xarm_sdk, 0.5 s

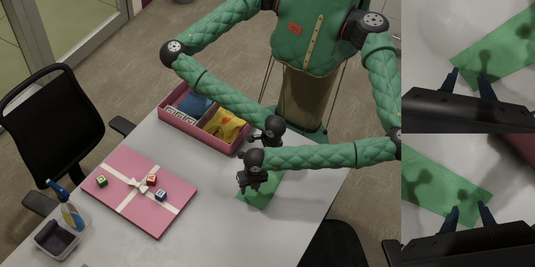R 639 128 813, 0 0 -100, -67 -74 0, 45. L 813 142 813, 0 0 -100, -76 65 0, 45. Base. Camera 1670 474 2324, -51 -34 -79, -56 83 1
right.set_servo_cartesian([639.4, 127.9, 812.5, -179.9, 0.1, -42.2])
right.set_gripper_position(344)
left.set_servo_cartesian([813.3, 142.5, 813.2, -179.9, 0.0, -130.9])
left.set_gripper_position(346)
base.move(0.0, 0.0, 0.0)

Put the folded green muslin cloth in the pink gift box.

right.set_servo_cartesian([642.3, 105.2, 818.7, -180.0, 0.1, -51.5])
left.set_servo_cartesian([808.6, 169.4, 819.0, -180.1, 0.4, -120.5])
base.move(0.0, 0.2, 0.0)
